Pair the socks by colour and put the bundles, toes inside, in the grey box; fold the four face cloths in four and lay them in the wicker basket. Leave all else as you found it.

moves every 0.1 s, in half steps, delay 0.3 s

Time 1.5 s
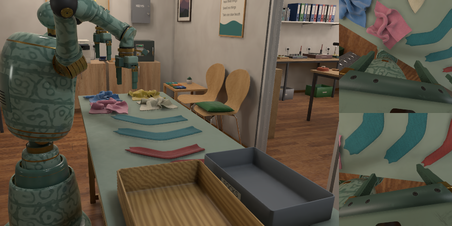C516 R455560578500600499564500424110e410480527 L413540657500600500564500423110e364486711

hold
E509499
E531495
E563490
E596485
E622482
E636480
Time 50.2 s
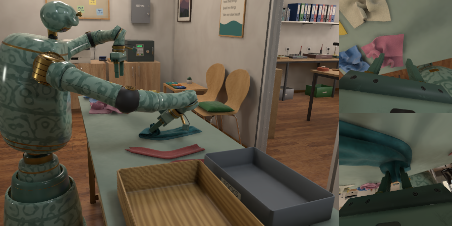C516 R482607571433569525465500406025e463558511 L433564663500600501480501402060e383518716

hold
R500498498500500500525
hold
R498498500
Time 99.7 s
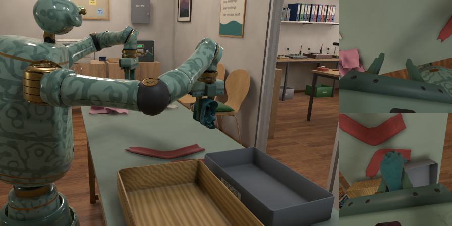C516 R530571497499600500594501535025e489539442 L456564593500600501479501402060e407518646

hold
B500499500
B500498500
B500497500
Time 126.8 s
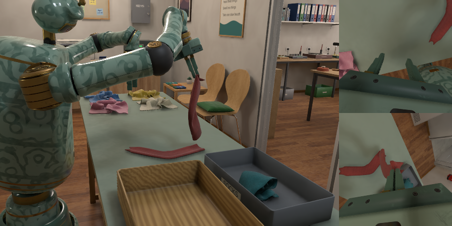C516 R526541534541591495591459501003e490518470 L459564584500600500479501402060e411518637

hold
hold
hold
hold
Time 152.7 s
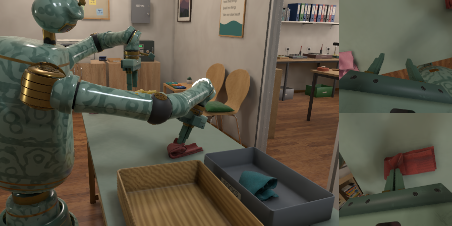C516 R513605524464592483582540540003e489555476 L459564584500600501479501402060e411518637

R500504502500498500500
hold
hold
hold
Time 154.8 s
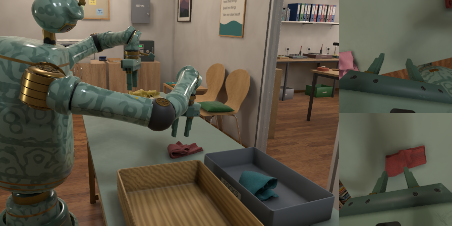C516 R509596522494600496589507545044e492557456 L459564584500600500479500402060e410518637

hold
hold
hold
hold
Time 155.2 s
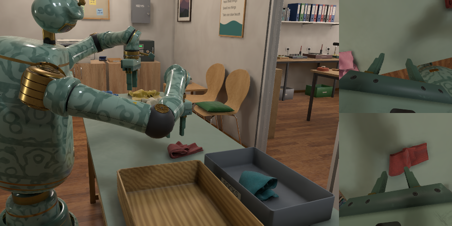C516 R507595520500600500590500543047e492558451 L459564584500600500479500402060e410518637

hold
R489518495502506496500
R481538490503514492500
R483542490503516492500
R489534493503514494500
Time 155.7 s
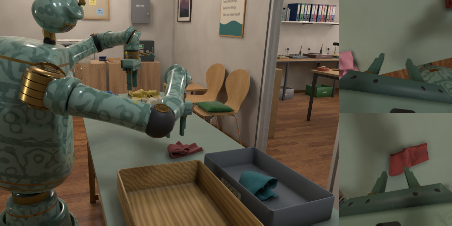C516 R506597520501600500591499541047e492559450 L459564584500600500479500402060e411518637

R494528497502510496500
R498526498
R500524498
R500520500
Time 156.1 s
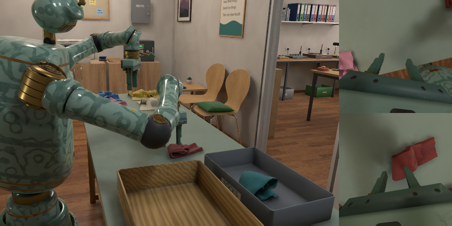C516 R503605519506600502595493532047e489565447 L459564584500600500479500402060e411518637

R500518500
R500516500
R498512500
R498508500
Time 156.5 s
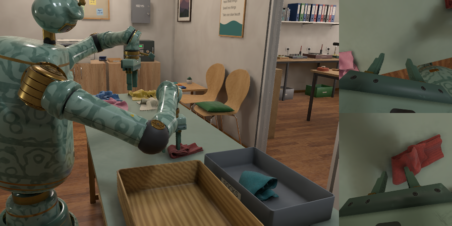C516 R503610519506600502595493531047e488569447 L459564584500600500479501402060e411518637

hold
hold
hold
hold
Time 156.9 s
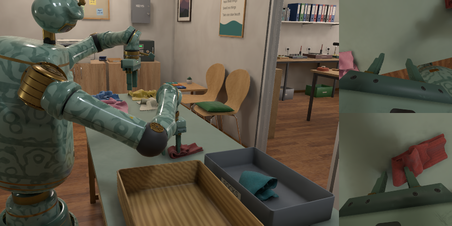C516 R503612519507600502595493531047e487570447 L459564584500600501479501402060e411518637

R502500500500500500492
R502500500500500502484
R502500502
R502500502498500504490
R504500502498500504490
R502502502498500504492
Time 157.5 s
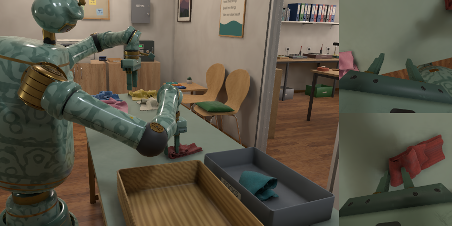C516 R504612519506600502595494531031e488570447 L459564584500600501479501402060e411518637

R502500500
R502502500498500502494
R504502502498500504500
R504502502498498504495
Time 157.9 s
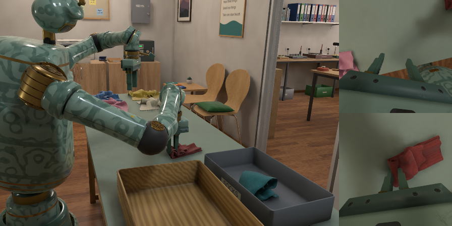C516 R505611519503600501595496531014e488569448 L459564584500600501479501402060e411518637

R504502502500500502495
R504500502500500502500
hold
R502502500
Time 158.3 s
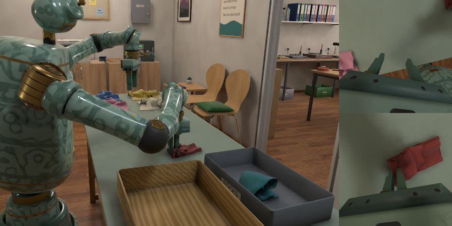C516 R505611519501600500595499532009e488569449 L459564584500600501479501402060e411518637

hold
hold
hold
hold
hold
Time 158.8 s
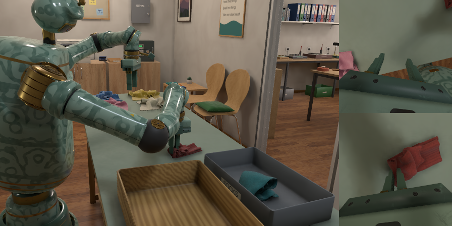C516 R506611520500600500595500532009e488568450 L459564584500600501479501402060e411518637

R502500500
R504488502498498502500
R507474505498498504500
R509470507498496504500
R509470507498496504500
R511474509499496506500e505484522
R515476510497496506500
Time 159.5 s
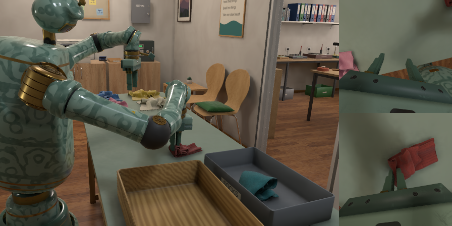C516 R507607520498600499594503534009e490565451 L459564584500600501479501402060e411518637

R518476512497496504500
R520476514498494504500
R520480514499494506500
R524486513499496506500
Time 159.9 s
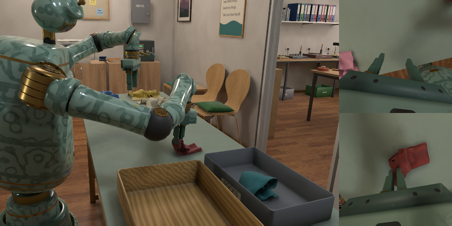C516 R511602523493600497593507536008e491560457 L459564584500600501479501402060e410518637

R524492515498496504500
R524496517498494502500
R524500517498494502500
R526502515498496504500
